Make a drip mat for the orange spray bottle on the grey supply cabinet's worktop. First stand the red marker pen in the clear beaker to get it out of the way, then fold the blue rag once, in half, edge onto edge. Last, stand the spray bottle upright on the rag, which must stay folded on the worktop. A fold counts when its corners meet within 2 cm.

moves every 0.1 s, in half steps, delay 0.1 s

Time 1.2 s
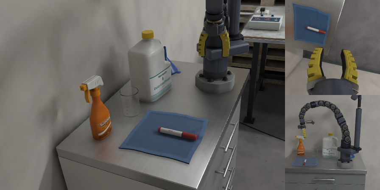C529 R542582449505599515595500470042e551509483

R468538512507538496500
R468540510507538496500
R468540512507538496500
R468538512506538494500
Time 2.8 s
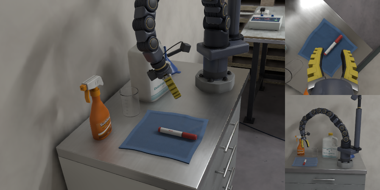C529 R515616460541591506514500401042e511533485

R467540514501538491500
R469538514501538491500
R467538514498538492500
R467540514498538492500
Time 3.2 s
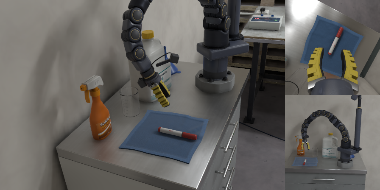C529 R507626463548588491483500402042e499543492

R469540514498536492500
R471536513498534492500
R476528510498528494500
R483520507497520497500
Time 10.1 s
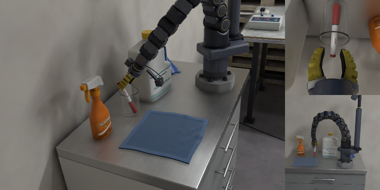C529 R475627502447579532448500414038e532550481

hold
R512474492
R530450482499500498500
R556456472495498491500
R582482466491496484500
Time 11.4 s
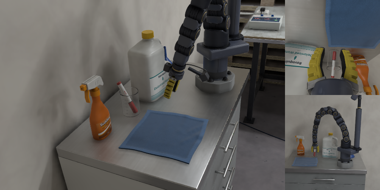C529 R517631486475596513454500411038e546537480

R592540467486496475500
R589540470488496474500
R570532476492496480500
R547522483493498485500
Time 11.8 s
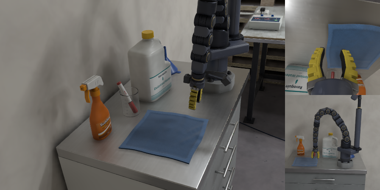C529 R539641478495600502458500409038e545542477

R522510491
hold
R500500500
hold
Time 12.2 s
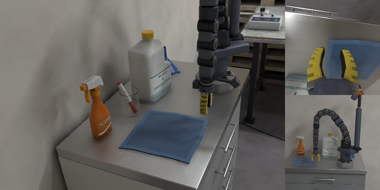C529 R544643476500600500458500409038e544544477

R500506500
R497530503500498500500
R495552506
R498556507
R499546503
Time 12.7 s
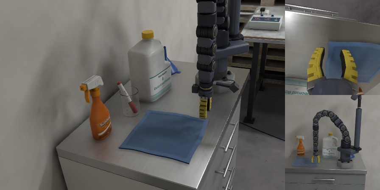C529 R543650477500600500459500409038e541553473

R499526503
hold
R501502502
hold
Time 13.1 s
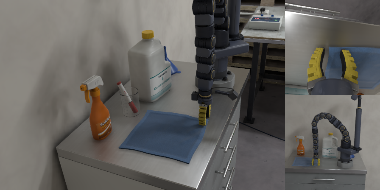C529 R543654477500600500459500409038e540556472

R501502502502500499462
hold
hold
hold
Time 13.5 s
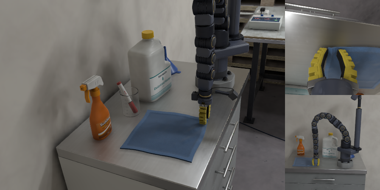C529 R543654477500600500459500409010e540556472

R500502500500500500500
hold
hold
R496484493
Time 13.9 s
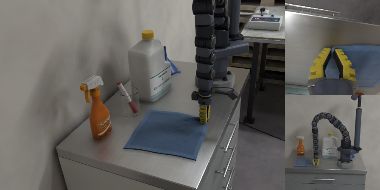C529 R543654477500600500459500409001e540556472

R490464488
R487452485500498500500
R486448481
R485448473500498500500
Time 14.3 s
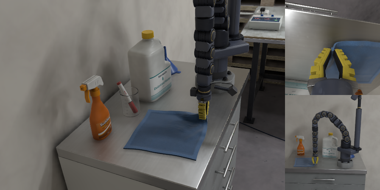C529 R541648475500600500460500409001e541549474

R482450462500498500500
R480456454500496500500
R480462448500496500500
R479470439500496500500
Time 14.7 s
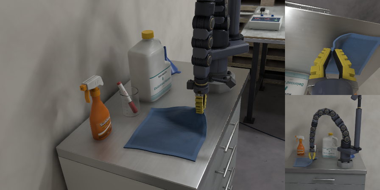C529 R537637467500600500462500408001e543538475

R480480435500496500500
R483496432500494500500
R483510432500494500500
R484522434500496500500
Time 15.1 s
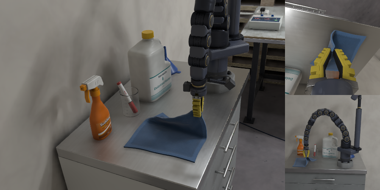C529 R533634452500600500465500406001e543540469

R487530439
R492532452500498500500
R493528463
R495518478
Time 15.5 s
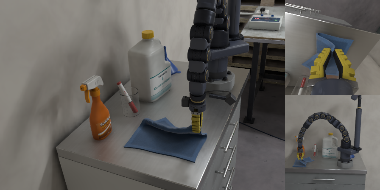C529 R530640440500600500466500406001e541549462

hold
hold
hold
hold
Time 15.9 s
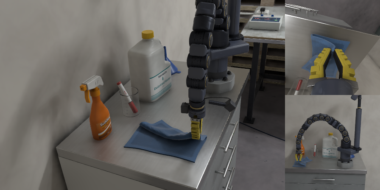C529 R530642439500600500467500406001e541550461

R498514486500504500500
R494528475500508500500
R492534473499510498500
R493532477499508498500
R495532483500504500500
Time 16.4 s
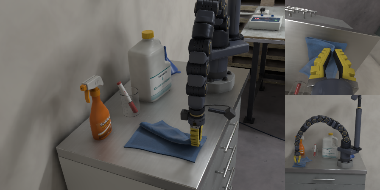C529 R529647434500600500461500408001e538557458

R496528487
R498516492
hold
hold
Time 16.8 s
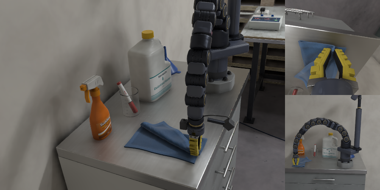C529 R528652432500600500461500408001e537561457

hold
R500500500500502500536
hold
hold
hold
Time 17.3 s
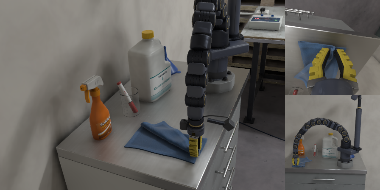C529 R528652432500600500460500408034e537561457

hold
hold
R499484504
R501456510
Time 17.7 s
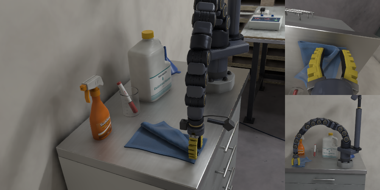C529 R528652432500600500460500408038e537561457

R493442525500508500500
R480448550500522500500
R471466570500532500500
R467482575500536500500
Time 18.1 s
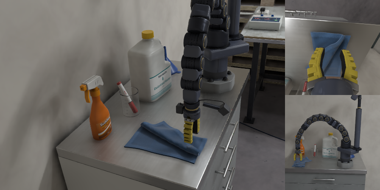C529 R525640442500600499447500415038e536548464

R463494578502536499500
R461502577500538500500
R462506579500538500500
R463508576500536500500
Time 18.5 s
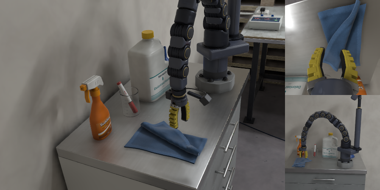C529 R517640459500600500426500433038e528545473

R463510576502536499500
R465514576502536499500
R468514564500532500500
R475512549501524502500
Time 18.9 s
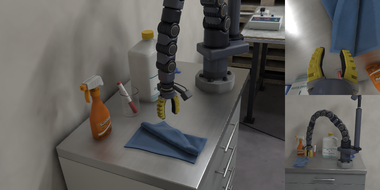C529 R509643474501600500411500454038e519545482

R487508531501514502500
R495502512
hold
hold
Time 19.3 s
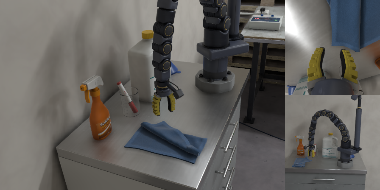C529 R508644478500600500409500460038e516546484

hold
R501526502500490500488
R501550504500482500500
R501554502500484500500
R498542501500490500500
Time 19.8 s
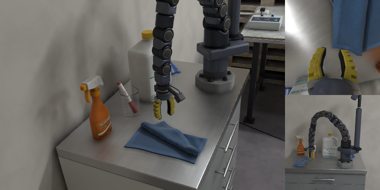C529 R508649479500600500411500454028e514551483

R501526502
R501508502500498500500
hold
hold
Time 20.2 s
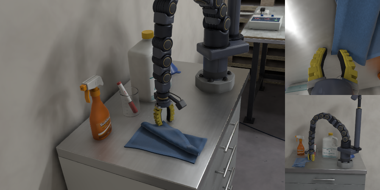C529 R508655479500600500414500449028e512556482

R500500500500500500472
hold
hold
hold
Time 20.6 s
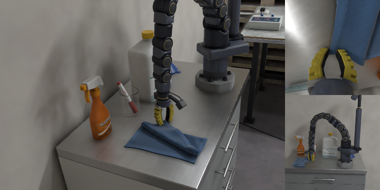C529 R508655479500600500414500449007e512556482

hold
R500502500
hold
hold
R494478494500498500500
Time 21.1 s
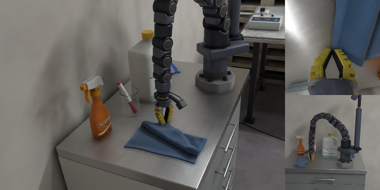C529 R508654479500600500414500449000e512556482

R490456486500494500500
R485444478500488500500
R479444471500482500500
R469446461500476500500
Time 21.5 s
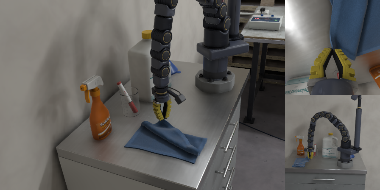C529 R505646475500600500417500444000e515547483

R461452455500474500500
R455464455502472499500
R448474453500470500500
R446490454500468500500
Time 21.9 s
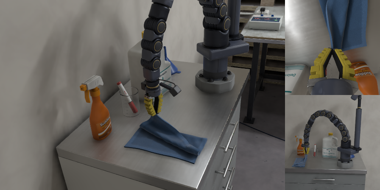C529 R498637467500600500428500430000e513543481

R445504452501468502500
R448520453501470502500
R449528455500472500500
R455538464500478500500
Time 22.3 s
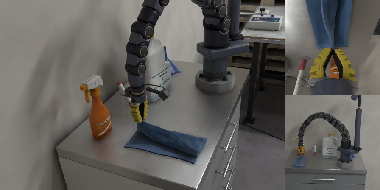C529 R485638456500600501449500414000e504551477

R462542472500484500500
R471542480
R477538486
R485536492
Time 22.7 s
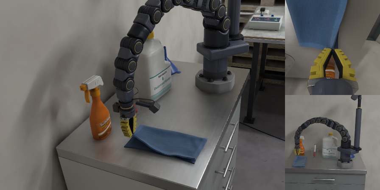C529 R477647450500600501457501410000e499563474

R487530493
R495518497
R498504501
hold
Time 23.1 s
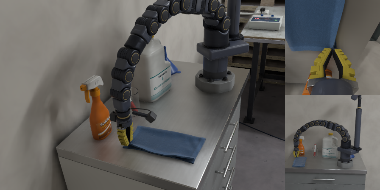C529 R475652448500600500457501410000e498567473

hold
R500498500500500500536
R500490500
R502468499500496500500
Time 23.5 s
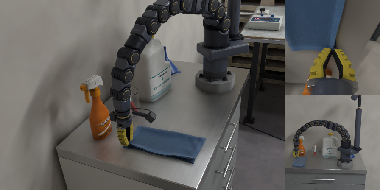C529 R475651449500600500457500410018e498566474

R503444497500492500500
R505426496501482502500
R505420494501472502500
R506420492501466502500
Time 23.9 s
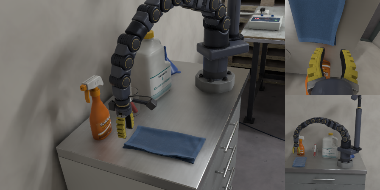C529 R476639448499600501466500406038e500558474

R508428491501464502500
R508430491501464504500
R506430492501462504500
R505434496501464502500
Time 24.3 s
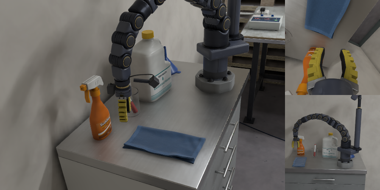C529 R477623446497600500492500400038e504546476

R504436499501464502500
R498438501499464504500
R495444504499464504500
R490448509501464502500
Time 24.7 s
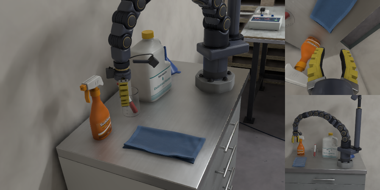C529 R477608446495600499523500403038e508534479

R487452512501464502500
R483458518499466503500
R479462521499464503500
R474468525501464502500
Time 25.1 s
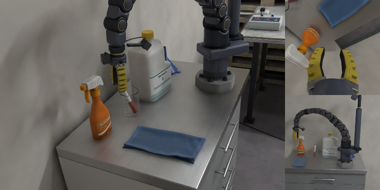C529 R474599450494600496548500412038e507528484

R471472528501464502500
R464476534499464503500
R461478537499464503500
R456484541499464503500
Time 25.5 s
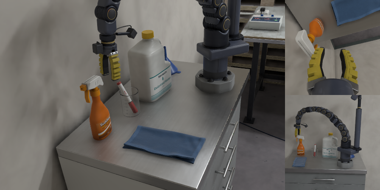C529 R468594456494600494567500426038e505526488

R450490547499464503500
R446494550497466503500
R448498548497468503500
R457500538499474503500
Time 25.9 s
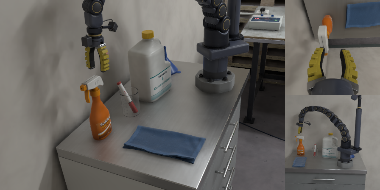C529 R457592465494599491584500445038e498526496

R471500528500482500500
R488502514500490500500
hold
R500500500
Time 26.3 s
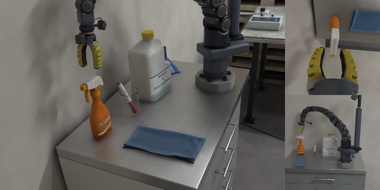C529 R452592470495599489590500456038e493527500

hold
R500504500500500500518
R503524495
R504546492
R503560491
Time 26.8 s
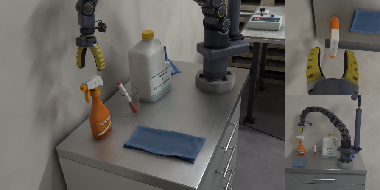C529 R452597469495599489590500456057e493529499

R502560493
R500550494500500500500
R497536497
R500520500
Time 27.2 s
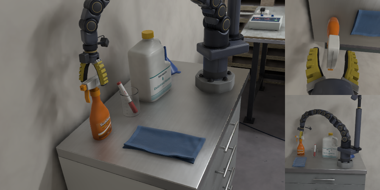C529 R452608468495599489590500456057e491536497

hold
hold
hold
R500500500500500500460
R500500500500500500460
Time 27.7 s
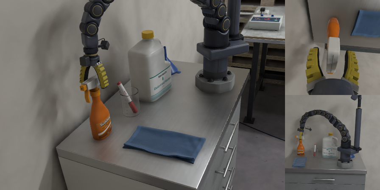C529 R453608468495599489590500456057e491536497

R500500500500500500460
R500500500500500500460
R500500500500500500478
hold
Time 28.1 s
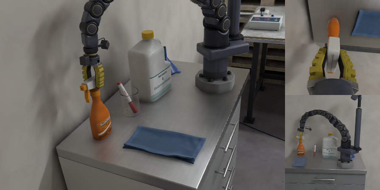C529 R453608468495599489590500456020e491536498

hold
hold
R503482497
R509458495
R524440489
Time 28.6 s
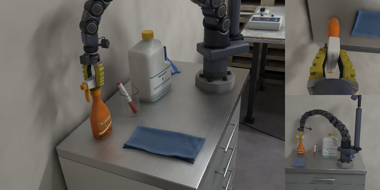C529 R453604468495599490590500456020e492533498

R541436485
R561454475
R577478470
R584490466
